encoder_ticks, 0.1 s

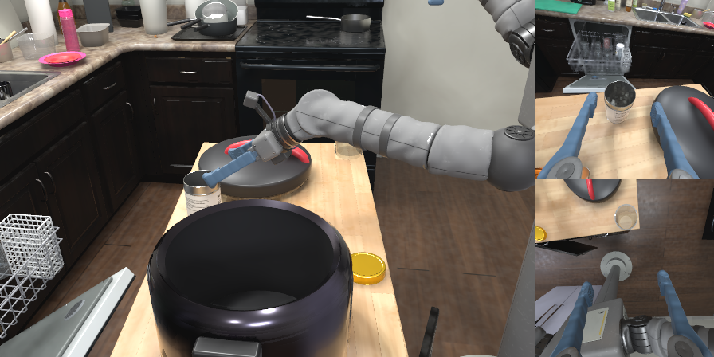R joints 148 48 -99 104 -103 148 -172, 340 -240 1340, 0 0 -100, -10 -100 0, 124. L joints 85 20 -83 62 -130 47 14, 848 52 1058, 74 -35 -57, -42 -91 0, 105. Camera 803 997 1543, -4 -88 -48, -100 7 -3
3735,2600,917,3235,880,3733,90,124,3017,2275,1102,2755,569,2584,2207,105

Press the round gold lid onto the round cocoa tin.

3735,2600,917,3235,880,3733,90,124,3016,2285,1102,2770,568,2586,2209,105
